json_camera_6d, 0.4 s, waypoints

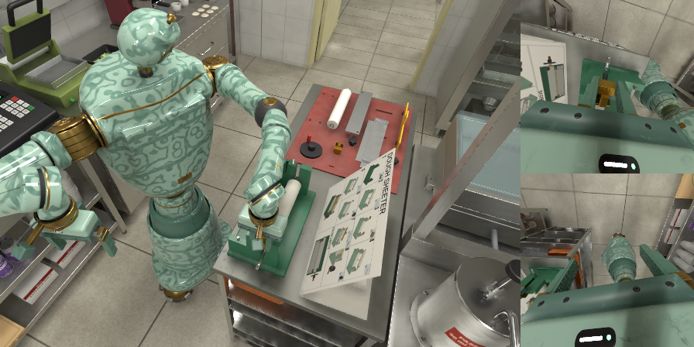R -388 164 701, -2 66 75, -99 -10 7, 110. L 3 184 826, -3 69 72, -93 -29 24, 30. Base. Camera 1780, 1 -66 -75
{"right": {"position": [-0.388, 0.164, 0.701], "rotation": [-0.120, 0.743, -0.659, -0.993, -0.101, 0.068], "gripper": 0.110}, "left": {"position": [0.003, 0.184, 0.826], "rotation": [-0.376, 0.664, -0.647, -0.926, -0.293, 0.237], "gripper": 0.030}, "base": [0.000, 0.000, 0.000]}

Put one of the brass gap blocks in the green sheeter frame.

{"right": {"position": [-0.388, 0.164, 0.700], "rotation": [-0.112, 0.743, -0.660, -0.994, -0.092, 0.066], "gripper": 0.110}, "left": {"position": [0.002, 0.188, 0.830], "rotation": [-0.377, 0.690, -0.619, -0.926, -0.286, 0.245], "gripper": 0.000}, "base": [0.000, 0.000, 0.000]}
